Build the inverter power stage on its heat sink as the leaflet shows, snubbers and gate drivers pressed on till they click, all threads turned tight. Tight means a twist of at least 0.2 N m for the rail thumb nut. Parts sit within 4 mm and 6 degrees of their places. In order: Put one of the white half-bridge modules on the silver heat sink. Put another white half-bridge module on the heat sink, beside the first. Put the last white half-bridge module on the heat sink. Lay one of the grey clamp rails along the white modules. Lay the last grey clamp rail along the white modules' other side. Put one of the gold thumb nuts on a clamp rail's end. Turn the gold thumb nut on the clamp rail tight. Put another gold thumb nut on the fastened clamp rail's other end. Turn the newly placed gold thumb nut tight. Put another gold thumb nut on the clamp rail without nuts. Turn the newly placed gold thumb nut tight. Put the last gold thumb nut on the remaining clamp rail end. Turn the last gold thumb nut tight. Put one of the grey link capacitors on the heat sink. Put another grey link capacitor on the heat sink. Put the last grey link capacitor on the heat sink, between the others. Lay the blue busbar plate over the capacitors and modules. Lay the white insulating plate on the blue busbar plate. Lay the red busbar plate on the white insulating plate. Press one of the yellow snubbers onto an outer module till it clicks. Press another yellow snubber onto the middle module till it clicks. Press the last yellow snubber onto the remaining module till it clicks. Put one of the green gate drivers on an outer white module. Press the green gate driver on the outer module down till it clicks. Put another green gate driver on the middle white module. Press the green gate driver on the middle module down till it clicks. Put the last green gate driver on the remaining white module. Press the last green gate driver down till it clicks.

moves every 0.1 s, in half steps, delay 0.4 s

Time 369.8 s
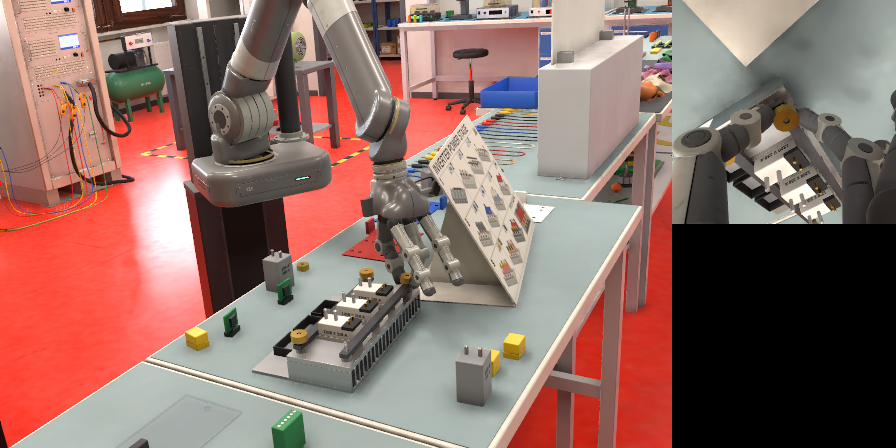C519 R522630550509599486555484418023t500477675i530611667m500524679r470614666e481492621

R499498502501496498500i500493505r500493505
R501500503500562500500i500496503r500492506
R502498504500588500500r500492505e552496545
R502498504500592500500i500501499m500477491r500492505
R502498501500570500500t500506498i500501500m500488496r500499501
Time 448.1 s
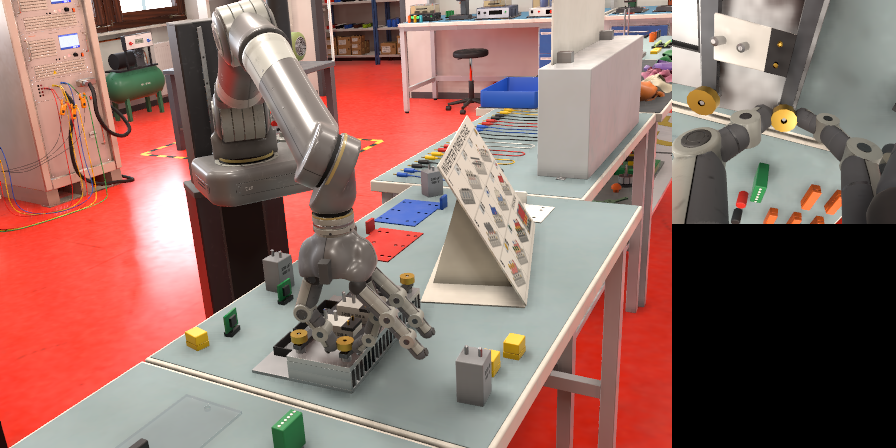C519 R493629494501600500588500452019t500477675i530617663m500520677r470616664e462521579

R500498500500542500500t500501500i500503498m500498500r500504498
R500498500500490500500t500499500i500506496m500501500r500506496
R500500500500440500500t500498500m500502500
R500500500500408500500t500497499m500503499r500502499
R498500499500398500500t500497499m500503499
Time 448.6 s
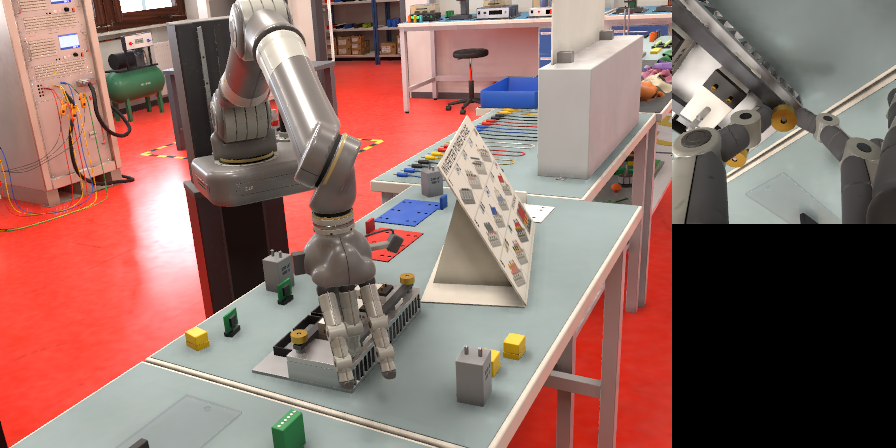C519 R493629494501600500518500402020t500477676i530607670m500520678r470607670e468521581

R500500500500396500500
R500500500500396500500t500498500i500503498m500502500r500502498
R500500500500398500500t500500501i500512490m500500501r500512490
R500500500500398500500t500503501m500497501
R500500500500398500500
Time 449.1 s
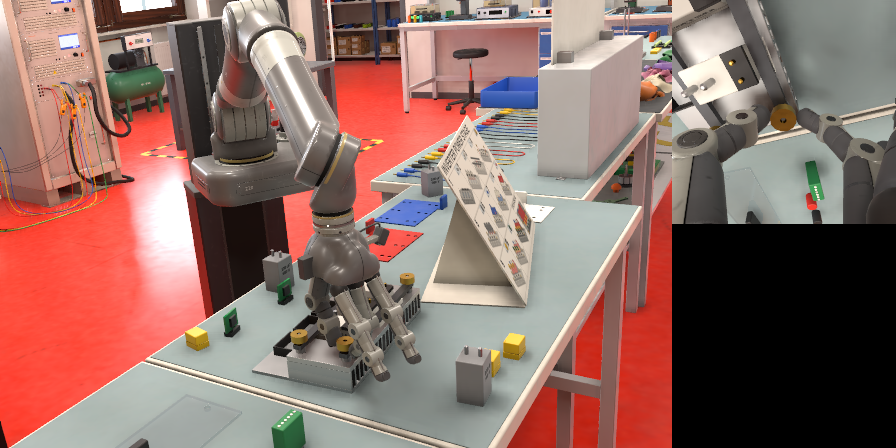C519 R493629494501600500577500436028t500473675i530613667m500524677r470613667e462521579

R500500500500446500500t500502500m500499500
R500500500500532500500t500505499i500503497m500494498r500501499
R500500500500588500500t500502499i500504496m500497499r500501499
R500498500500604500500t500507498i500502498m500489497r500499501e517496507
R500498500500606500500t500512496i500499501m500481493r500496504
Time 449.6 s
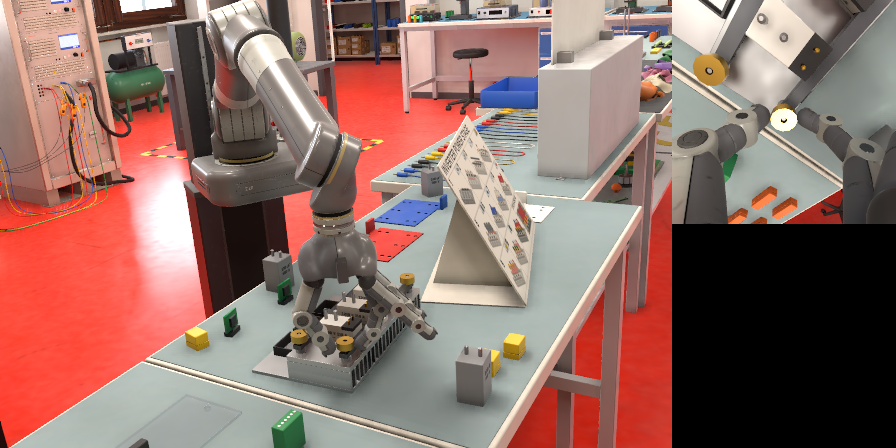C519 R493629494501600500597499526025t500474676i530620661m500523678r470623658e457523578

R500500500500604500500t500515494i500495504m500478491r500492506
R500498500500604500500t500514495i500493505r500491507
R500498500500604500500i500493505m500480492r500492506
R500498500500602500500t500512496i500494504m500483494r500493505
R500498500500570500500t500505498i500500501m500492497r500499500
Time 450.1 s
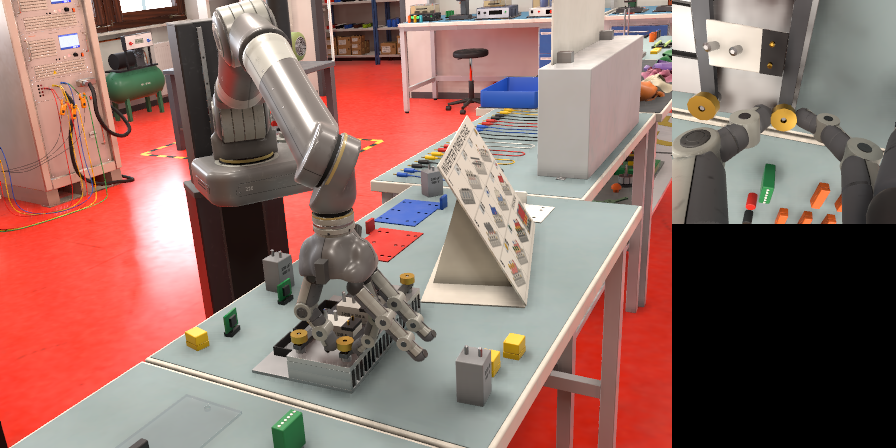C519 R493629494501600500584500445020t500477675i530618663m500520677r470620661e462522579

R502498501500522500500t500499500i500504497m500501500r500505497
R500498500500468500500t500498500i500504497m500502500
R500498500500422500500t500497500m500503500
R499500502500402500500t500497500m500503500
R500502500500398500500
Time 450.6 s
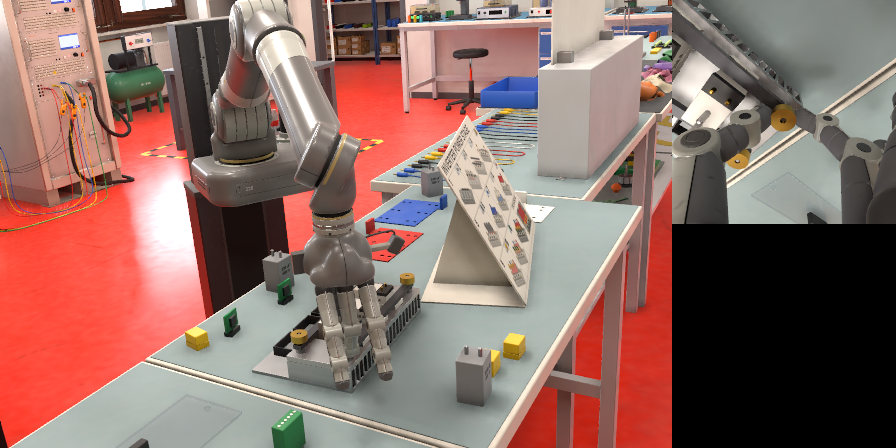C519 R493629494501600500517500401021t500476675i530612668m500520677r470610668e467521581

R500500500500398500500
R500500500500398500500t500499500i500505496m500502500r500503497
R500500500500398500500t500505500i500513489m500496500r500509492
R498500499500398500500t500505500
R500500500500408500500
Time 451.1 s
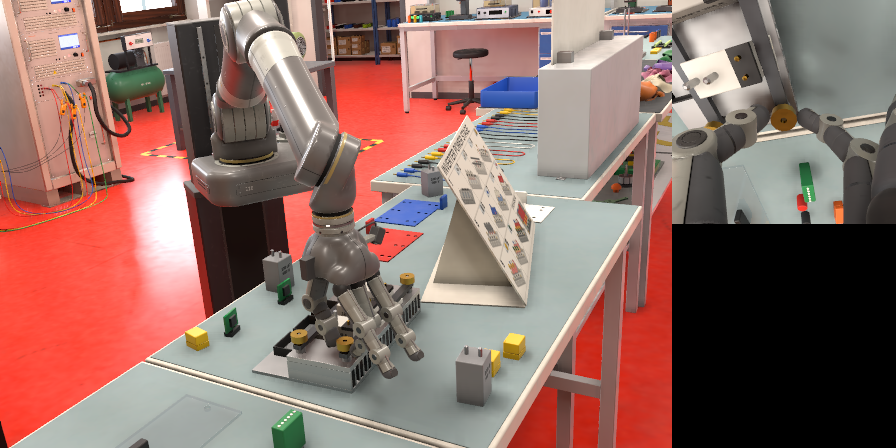C519 R493629494501600500582500443028t500472676i530611668m500524678r470616665e461522579

R500500500500478500500t500503499i500506494m500496499r500501499
R500500500500560500500t500508497i500502498m500488495r500494505
R500500500500598500500t500513495i500497502m500479492r500493506
R500498500500606500500i500495504m500480492r500492506
R500498500500606500500t500514495i500495504m500479492r500492506
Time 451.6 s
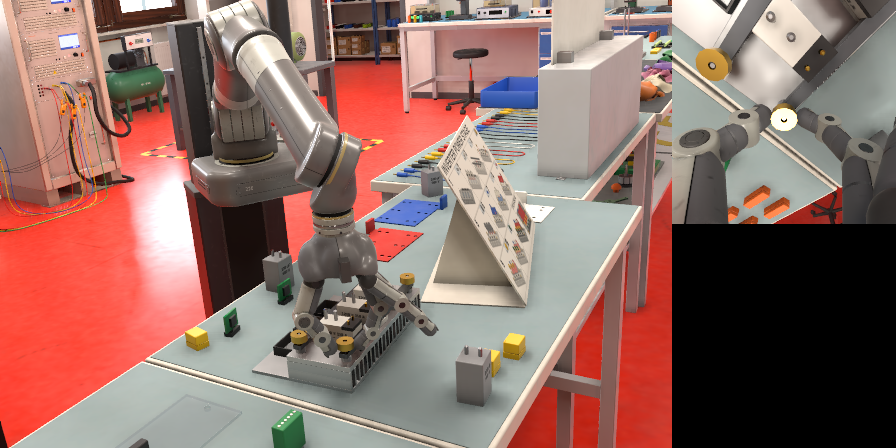C519 R493629494500600500596499527023t500476676i530619662m500522678r470624657e457523578

R500498500500604500500i500497502r500492506
R500498500500602500500i500497502r500492505
R500498500500604500500r500492505
R500498500500594500500t500510497m500486495r500496503
R500498500500552500500t500503499i500501500m500496499r500502499
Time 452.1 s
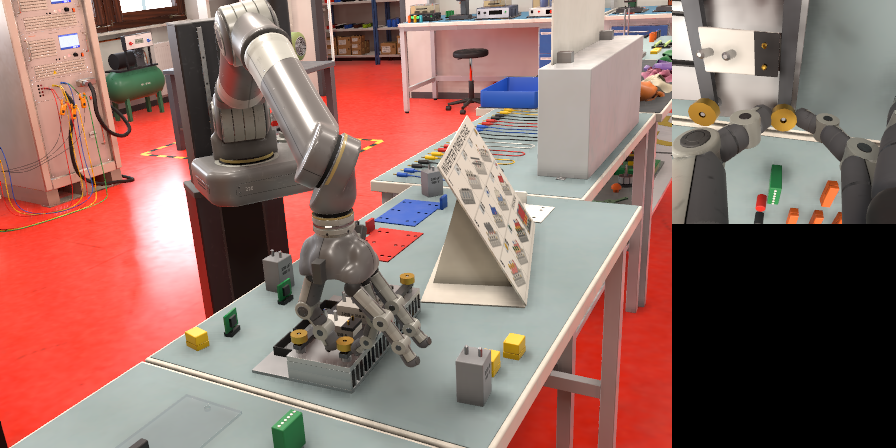C519 R493629494501600500579500438019t500477675i530611668m500520677r470614665e463522580

R500498500500502500500t500499500m500501500r500505497
R500498500500448500500t500498500m500502500
R500500500500412500500t500497500m500503500
R499500502500398500500
R500500500500396500500t500498500m500502500
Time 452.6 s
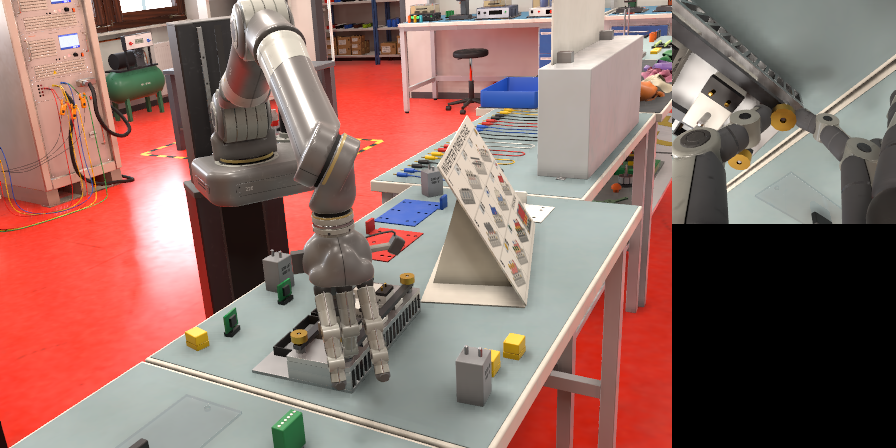C519 R493629494501600500518500402021t500476676i530610669m500520677r470608670e467521581

R500500500500398500500
R500500500500398500500i500506496m500502500r500506495
R500500500500398500500t500501500i500516487m500499500r500514489
R500500500500398500500t500505499i500514489m500493499r500510492
R500500500500416500500t500505500i500511490m500496500r500508494
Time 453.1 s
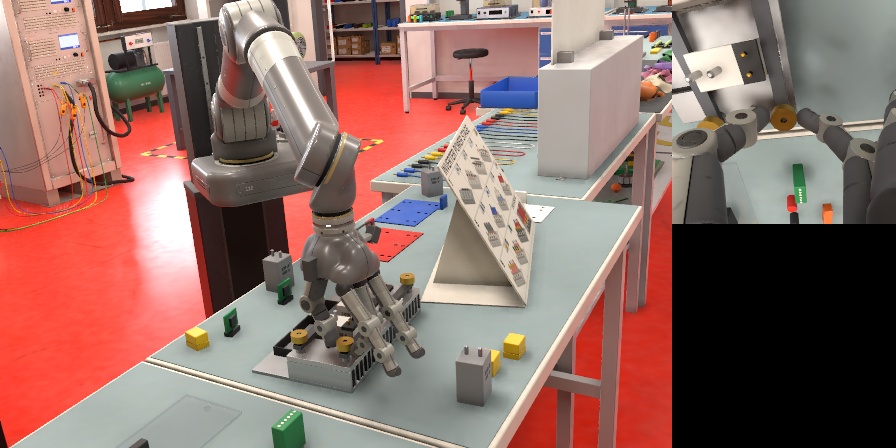C519 R493629494501600500587500450028t500473676i530609670m500524678r470611668e461522579

R500500500498456499500t500503499i500506495m500497499r500502498
Rt500507498i500500499m500489496r500496504
R500500500500500500500t500512495i500496503m500481492r500493506
R500500500t500512496i500493506m500479492r500492506
R500498500500518500500t500513495i500494504m500479492r500490508
